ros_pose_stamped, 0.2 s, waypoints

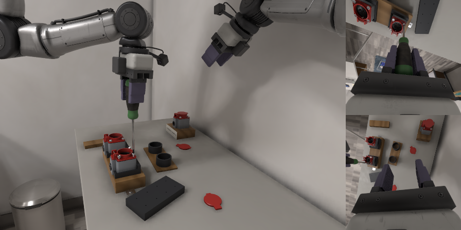R 294 -176 346, 29 60 -74, 91 -42 1, 50. L 111 -9 252, -5 3 -100, -54 -84 0, 29. Base. Camera -353 -271 372, 91 30 -30, 33 -94 4
right_pose: {position: {x: 0.2936, y: -0.1756, z: 0.3459}, orientation: {x: -0.787, y: -0.502, z: -0.303, w: 0.190}}
right_gripper: {position: 0.0498}
left_pose: {position: {x: 0.1110, y: -0.0094, z: 0.2516}, orientation: {x: -0.960, y: 0.280, z: 0.026, w: 0.008}}
left_gripper: {position: 0.0288}
base: {forward: 0.0000, left: 0.0000, turn_left: 0.000}

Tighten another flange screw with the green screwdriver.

right_pose: {position: {x: 0.2936, y: -0.1757, z: 0.3459}, orientation: {x: -0.787, y: -0.502, z: -0.303, w: 0.190}}
left_pose: {position: {x: 0.1115, y: -0.0083, z: 0.2496}, orientation: {x: -0.848, y: 0.530, z: 0.024, w: 0.012}}
left_gripper: {position: 0.0000}
base: {forward: -0.0001, left: -0.0002, turn_left: 0.000}
